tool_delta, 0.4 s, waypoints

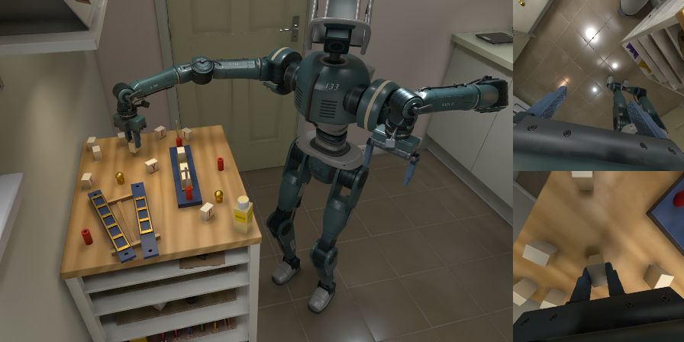R -453 807 1215, 0 100 0, 93 0 -37, 25. L 375 636 840, 0 100 0, -73 0 68, 110. Base. Camera 1845, 1 61 79, 100 -2 0

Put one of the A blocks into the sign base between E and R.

R477534483500499438475 L500500500 B500500500
